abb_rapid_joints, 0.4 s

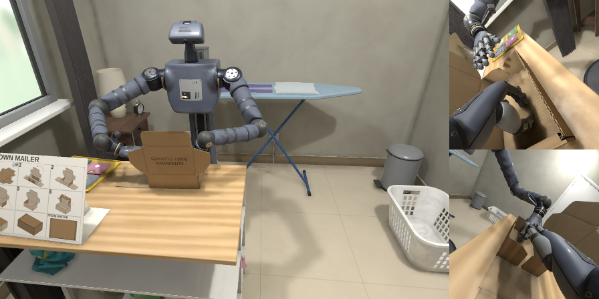R joints 62 50 -76 83 136 -62 -81, 505 -144 66, -9 41 -91, -2 91 41, 29, tips 54 104 75, 26 143 97, 4 153 102, -17 145 98, -40 124 84. L joints 49 29 -57 92 78 -70 -40, 503 43 18, 0 0 -100, -5 100 0, 27, tips 15 -25 124, 24 -68 125, 7 -67 125, -10 -40 66, -21 -39 59. Torso joints 620. Base. Camera 1598 385 745, -87 -12 -47, -12 99 -3
T_ROB_R: MoveAbsJ [62.0,49.9,-76.3,83.1,136.1,-61.5,-81.0], vmax, fine, tool0;
T_ROB_R: g_MoveTo 29.4;
T_ROB_R: Set_thumb [54.4,103.9,75.4];
T_ROB_R: Set_index [26.3,143.2,97.2];
T_ROB_R: Set_middle [4.1,153.4,101.9];
T_ROB_R: Set_ring [-17.5,144.7,97.7];
T_ROB_R: Set_little [-40.2,123.7,84.5];
T_ROB_L: MoveAbsJ [48.8,29.2,-57.0,92.0,78.0,-69.8,-40.0], vmax, fine, tool0;
T_ROB_L: g_MoveTo 27.1;
T_ROB_L: Set_thumb [15.4,-25.3,124.4];
T_ROB_L: Set_index [23.5,-67.5,125.3];
T_ROB_L: Set_middle [6.7,-67.3,125.5];
T_ROB_L: Set_ring [-9.8,-40.2,65.9];
T_ROB_L: Set_little [-21.5,-39.0,59.3];
Set_torso [620.3];
Set_base [0.0,0.0,0.0];

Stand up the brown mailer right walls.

T_ROB_R: MoveAbsJ [71.0,55.4,-78.0,82.1,128.4,-70.0,-77.5], vmax, fine, tool0;
T_ROB_R: Set_thumb [56.2,103.9,74.4];
T_ROB_R: Set_index [26.3,143.3,97.1];
T_ROB_R: Set_middle [4.2,153.3,102.0];
T_ROB_R: Set_ring [-17.7,144.6,97.7];
T_ROB_R: Set_little [-40.2,124.0,83.1];
T_ROB_L: MoveAbsJ [47.9,29.0,-57.5,90.6,77.7,-68.8,-41.4], vmax, fine, tool0;
T_ROB_L: g_MoveTo 26.3;
T_ROB_L: Set_thumb [14.7,-26.9,124.6];
T_ROB_L: Set_index [23.5,-66.9,125.2];
T_ROB_L: Set_middle [6.6,-67.6,125.7];
T_ROB_L: Set_ring [-9.9,-40.0,65.7];
T_ROB_L: Set_little [-21.1,-39.1,58.8];
